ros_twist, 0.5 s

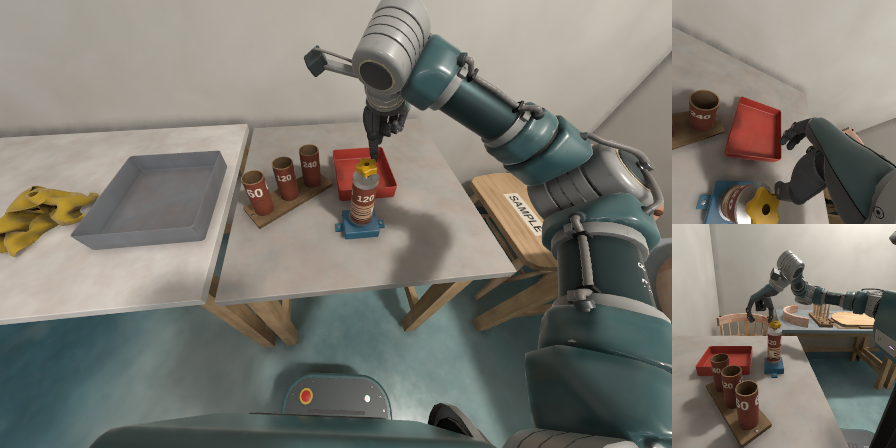R 554 -68 211, -2 1 -100, 97 -26 -2, 53, tips 4 15 123, 24 83 125, 6 83 125, -10 40 66, -22 40 59. Base. Camera 129 -4 490, 61 2 -79, 3 -100 -1

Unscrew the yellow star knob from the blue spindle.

twist: {linear: {x: -0.096, y: 0.003, z: 0.004}, angular: {x: -0.01, y: 0.00, z: -0.23}}
gripper: {position: 0.060}
thumb: {thumb_x: 0.008, thumb_y: -0.004, thumb_z: -0.001}
index: {index_x: 0.000, index_y: 0.000, index_z: 0.000}
middle: {middle_x: 0.000, middle_y: 0.000, middle_z: 0.000}
ring: {ring_x: 0.000, ring_y: 0.000, ring_z: 0.000}
little: {little_x: 0.000, little_y: 0.000, little_z: 0.000}
cmd_vel: {linear: {x: -0.001, y: 0.002}, angular: {z: 0.005}}
